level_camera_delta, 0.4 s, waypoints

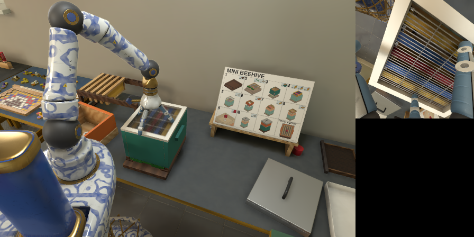R -117 652 794, -4 99 -10, 34 11 94, 142, tips 0 -105 131, 83 48 141, -83 48 140. Base. Camera 884, 0 62 78, 100 0 0

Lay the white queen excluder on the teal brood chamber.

R500494500500500500500t500513510i497498499m503498499 B500500500
